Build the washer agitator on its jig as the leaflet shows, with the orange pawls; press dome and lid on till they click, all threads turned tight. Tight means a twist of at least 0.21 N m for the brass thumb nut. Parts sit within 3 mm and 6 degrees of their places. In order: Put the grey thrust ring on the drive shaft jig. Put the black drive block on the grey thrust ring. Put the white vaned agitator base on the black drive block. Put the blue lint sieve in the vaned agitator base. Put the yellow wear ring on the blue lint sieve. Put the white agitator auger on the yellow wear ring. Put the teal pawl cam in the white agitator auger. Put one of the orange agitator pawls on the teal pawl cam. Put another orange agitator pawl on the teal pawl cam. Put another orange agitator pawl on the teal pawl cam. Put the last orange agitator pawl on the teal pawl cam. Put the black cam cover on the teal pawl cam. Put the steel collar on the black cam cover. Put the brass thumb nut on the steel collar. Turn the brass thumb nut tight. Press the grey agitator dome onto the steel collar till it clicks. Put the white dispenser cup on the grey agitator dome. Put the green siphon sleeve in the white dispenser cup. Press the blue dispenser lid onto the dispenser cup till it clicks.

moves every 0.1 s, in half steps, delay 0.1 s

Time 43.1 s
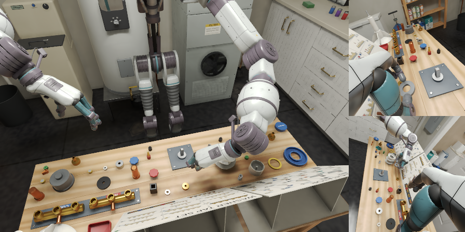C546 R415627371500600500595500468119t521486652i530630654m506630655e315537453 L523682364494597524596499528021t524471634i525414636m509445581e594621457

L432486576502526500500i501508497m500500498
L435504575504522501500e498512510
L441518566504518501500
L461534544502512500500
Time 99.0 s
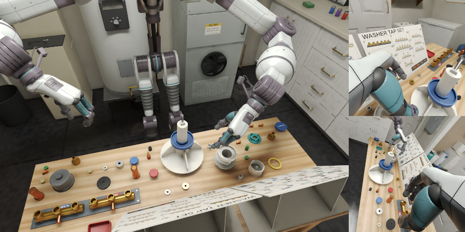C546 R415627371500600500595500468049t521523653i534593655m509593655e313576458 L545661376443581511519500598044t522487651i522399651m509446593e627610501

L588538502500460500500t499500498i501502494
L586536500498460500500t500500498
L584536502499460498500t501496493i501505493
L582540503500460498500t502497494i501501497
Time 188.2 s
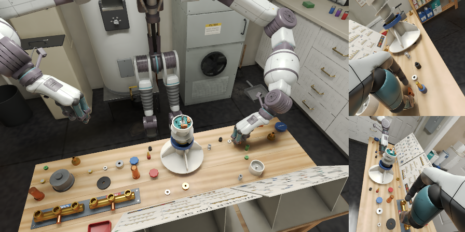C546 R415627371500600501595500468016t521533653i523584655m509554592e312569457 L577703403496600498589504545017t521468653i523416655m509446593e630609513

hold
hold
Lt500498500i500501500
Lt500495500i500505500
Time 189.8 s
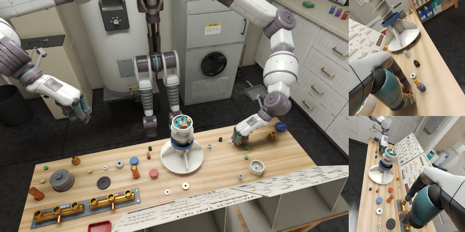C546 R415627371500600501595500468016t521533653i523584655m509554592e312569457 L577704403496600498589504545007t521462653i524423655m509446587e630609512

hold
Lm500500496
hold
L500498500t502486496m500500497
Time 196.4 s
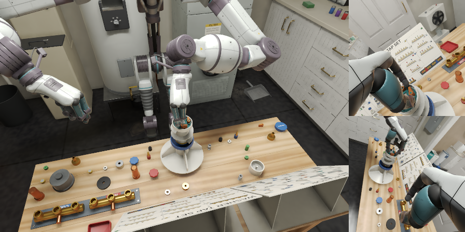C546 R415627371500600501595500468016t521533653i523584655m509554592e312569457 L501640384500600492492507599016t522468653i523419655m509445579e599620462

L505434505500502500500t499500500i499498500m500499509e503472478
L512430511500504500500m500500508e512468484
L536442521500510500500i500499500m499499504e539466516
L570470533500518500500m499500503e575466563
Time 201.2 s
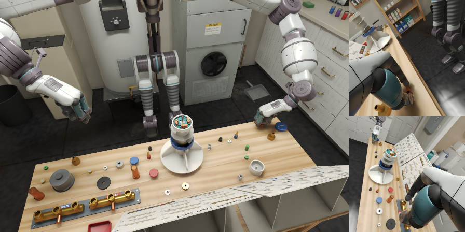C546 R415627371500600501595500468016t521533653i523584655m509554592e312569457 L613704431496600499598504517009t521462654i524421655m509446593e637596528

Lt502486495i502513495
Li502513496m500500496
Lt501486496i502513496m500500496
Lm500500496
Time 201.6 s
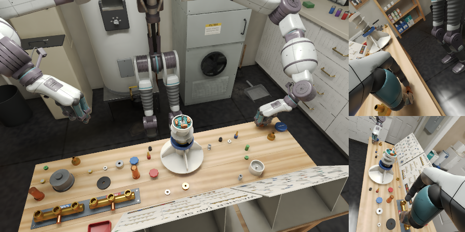C546 R415627371500600501595500468016t521533653i523584655m509554592e312569457 L613704431496600499598504517007t522461652i524422654m509446588e637596528

Lm500500496
hold
Lt502486497m500500496
L500498500
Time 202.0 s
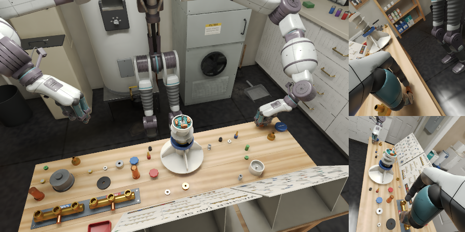C546 R415627371500600501595500468016t521533653i523584655m509554592e312569457 L613704431496600499598504517007t521461653i524422654m509446583e637596528

L500488500m500500496
L498474500
L493462496m500499498
L481458491
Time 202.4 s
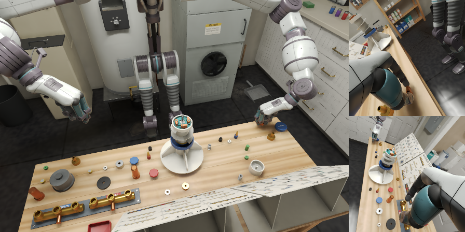C546 R415627371500600501595500468016t521533653i523584655m509554592e312569457 L612700431496600499598504517007t521461653i524422654m509445580e637594529

L461450484
L440442477501502502500
L426438472
L419438468500502500500
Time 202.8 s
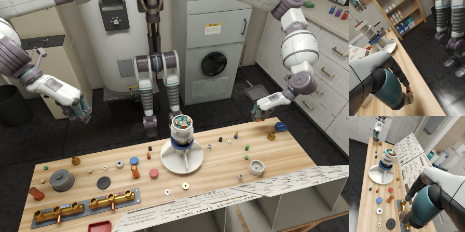C546 R415627371500600501595500468016t521533653i523584655m509554592e312569457 L600687427495600500599505516008t521461653i524422654m509445579e638591528

L417438468500504500500
L417438468e499500471
L417440468500502502500e498500467
L415442467500504502500
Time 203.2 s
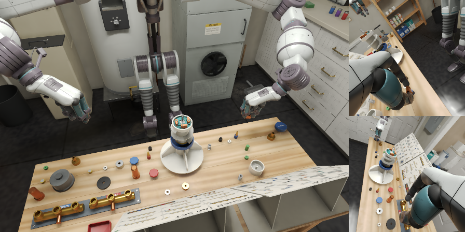C546 R415627371500600501595500468016t521533653i523584655m509554592e312569457 L585675421496600500599504515008t521461653i524422654m509445579e638591525

L413442469
L415442467500504500500
L415442467500504500500
L415442467500504502500
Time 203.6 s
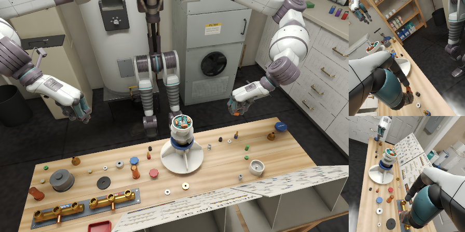C546 R415627371500600501595500468016t521533653i523584655m509554592e312569457 L564662413496600500599504512008t521461653i524422654m509445579e636594513

L415442467500504502500
L413444467500504502500e483512434
L413446467e480508429
L413446467500504500500
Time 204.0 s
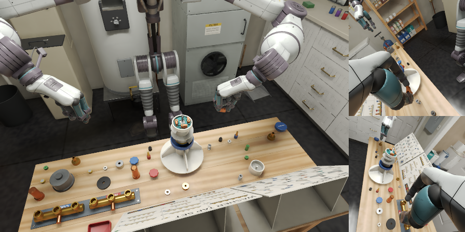C546 R415627371500600501595500468016t521533653i523584655m509554592e312569457 L546650406495600500599505509008t521461653i524422654m509445579e632597499

L413444467t503486496
L411446467500504502500
L411448467
L412450465500502500500
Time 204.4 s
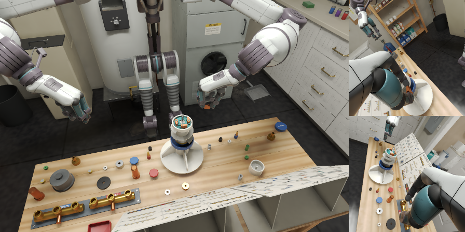C546 R415627371500600501595500468016t521533653i523584655m509554592e312569457 L527638399495600500600505506008t522461653i524422654m509445579e625599483

L411450467500502500500e456496416
L411454467e454492417
L423468471500502502500
L438490477
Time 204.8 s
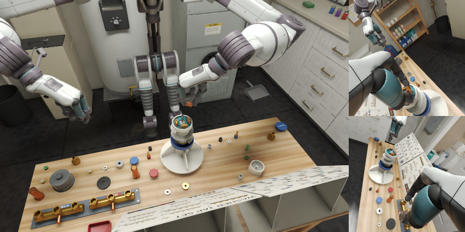C546 R415627371500600501595500468016t521533653i523584655m509554592e312569457 L510629392496600500600504505008t522461653i524422654m509445579e617599469

L466518486
L491538496
L501544502
L501536502
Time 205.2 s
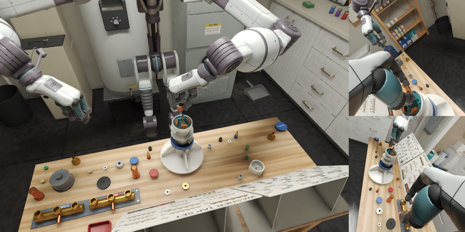C546 R415627371500600501595500468016t521533653i523584655m509554592e312569457 L504635390495600501600505505008t522461653i524422654m509445579e612603463

L500520500
hold
hold
hold
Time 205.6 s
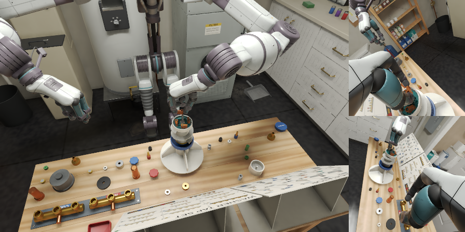C546 R414627371500600500595500468016t521533653i523584655m509554592e312569457 L504637390495600500600505505008t522461653i524422654m509445579e612604464

hold
L502504500499500498500
L502508499497498495500
L502510499
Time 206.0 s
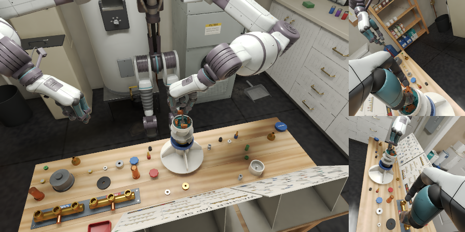C546 R415627371500600501595500468016t521533653i523584655m509554592e312569457 L504638390496600499600504505008t522461653i524422654m509445579e612604464

L500508498499498498500
L500508500499498498500
L500508500
L500510500
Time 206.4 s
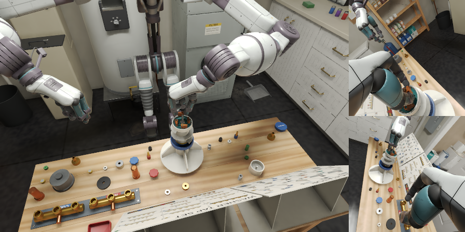C546 R415627371500600501595500468016t521533653i523584655m509554592e312569457 L504640390498600498600502506008t522461653i524422654m509445579e612604464

L500510500
L500510500
L500508500
L500506500
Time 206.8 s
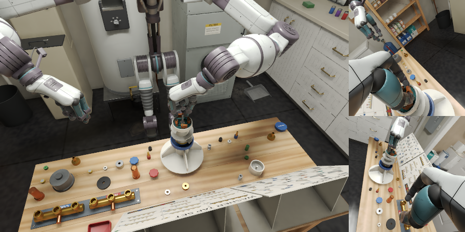C546 R415627371500600501595500468016t521533653i523584655m509554592e312569457 L504642390498600498600502506008t522461653i524422654m509445579e611605465

hold
hold
hold
Lt501493498i501506499
Lt500499500i500501500
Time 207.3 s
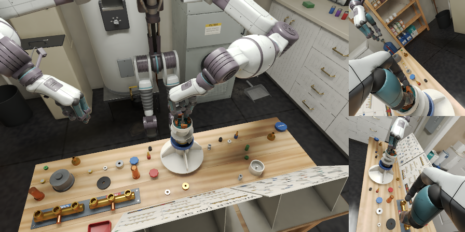C546 R415627371500600501595500468016t521533653i523584655m509554592e312569457 L504643390498600498600502506008t522461653i524422654m509445579e611605465

Lt500501500i500499500
Lt500501500
Lt500501500
Lt500501500i500499500
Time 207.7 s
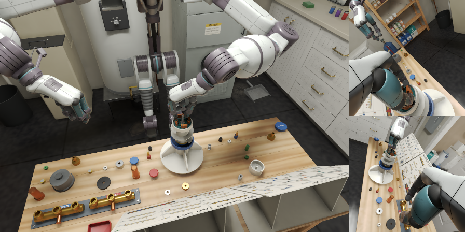C546 R415627371500600501595500468016t521533653i523584655m509554592e312569457 L504643390498600498600502506010t522463653i524420655m509445579e611605465

Lt500503500i499498500
Li499497500
Li500498500m500500502
Lt500502500m500501506
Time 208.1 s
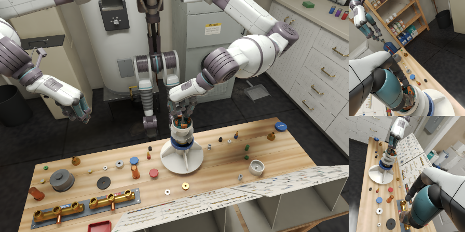C546 R415627371500600501595500468016t521533653i523584655m509554592e312569457 L504643390498600498600502506014t522465653i523418655m509445579e611605465

L500490500i500501500m500501506
L500472500
L502452500m500500503
L501442502i500499500m500501504e507470487
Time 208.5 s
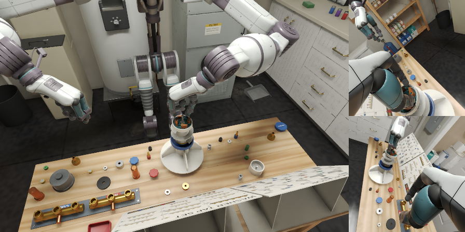C546 R415627371500600501595500468016t521533653i523584655m509554592e312569457 L505639390498600498600502506015t522467653i523418655m509446585e612603464

L501442502502494499500t500503500i500496500m500501505e509468490
L502450500502486499500t499507500i499493500m500501504
L502462500500476500500t500510500i499490500m500500503
L501478502500468500500t500511500i499489500m500499502
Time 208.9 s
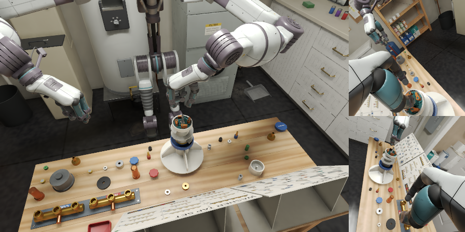C546 R415627371500600500595500468016t521533653i523584655m509554592e312569457 L505628390499600499599501511019t522469653i523414655m509447590e613598463

L501484502500462500500t500511500i499489500m500499502
L501486502500460500500t500512500i499489500
L501488504500460500500t500512500i500489500
L503490505500462500500t500512500i500489500
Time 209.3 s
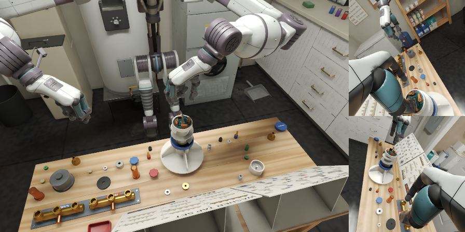C546 R415627371500600501595500468016t521533653i523584655m509554592e312569457 L505624391499600499591501540042t521485653i521399655m509446592e617596467

L502492507500462500500
L504498507500462500500t500504500
L504504507500462500500
L504508507500460500500
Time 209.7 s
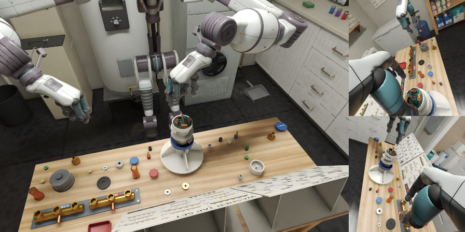C546 R415627371500600501595500468016t521533653i523584655m509554592e312569457 L506623392500600499576501565056t521494653i521390655m509446592e619597469

L503508505500460500500
L501510504500462500500
L501512504500462500500e493510496
L501514502500462498500e489510493
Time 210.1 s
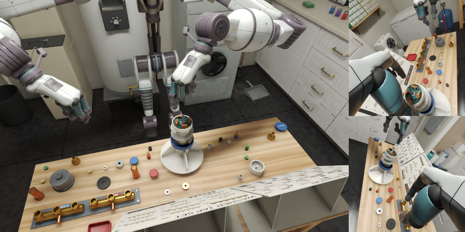C546 R415627371500600501595500468016t521533653i523584655m509554592e312569457 L507625393499600500554501584056t521494653i521390655m509446592e618599470

L500516500500464498500e486516490
L500520500500468500500e485520492
L500530502500478500500e488522497
L500534500500490498500
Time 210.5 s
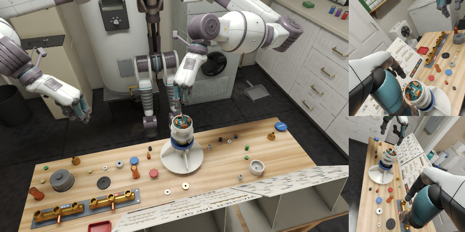C546 R415627371500600501595500468016t521533653i523584655m509554592e312569457 L507629393499600500531500595056t521494653i521390655m509446592e616603469

L500526500
L500514500
hold
hold
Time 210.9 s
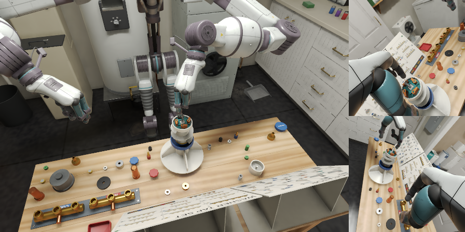C546 R415627371500600500595500468016t521533653i523584655m509554592e312569457 L507633393500600500529500596056t521494653i521390655m509446592e615605470

L500510502
L501520502
L502524500
L502524500
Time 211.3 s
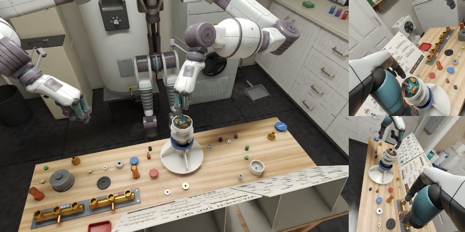C546 R415627371500600501595500468016t521533653i523584655m509554592e312569457 L507635393500600500529500596056t521494653i521390655m509446592e615606470

L502522500
L502522500
L500520500
L498518501
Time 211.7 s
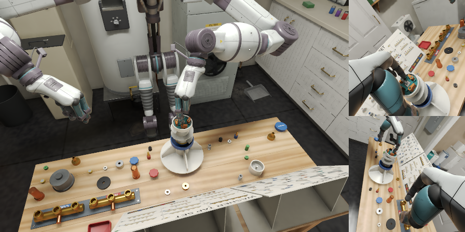C546 R415627371500600501595500468016t521533653i523584655m509554592e312569457 L507640393500600500529500596056t521494653i521390655m509446592e615608472

L496510499
L496504499
hold
hold
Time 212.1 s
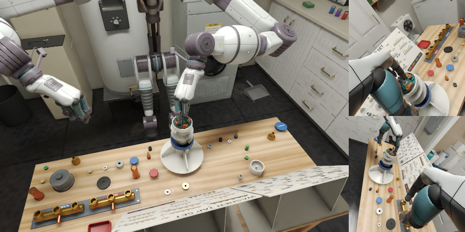C546 R415627371500600501595500468016t521533653i523584655m509554592e312569457 L507642393500600500529500596056t521494653i521390655m509446592e614609473

hold
L502500500
hold
hold
hold
